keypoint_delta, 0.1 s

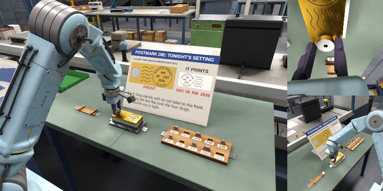R -151 475 686, 0 100 -1, -29 -1 -96, 34. Base. Camera 542, -3 51 86, 100 6 0

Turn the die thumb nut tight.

R508500499475500502524500499 B500500500
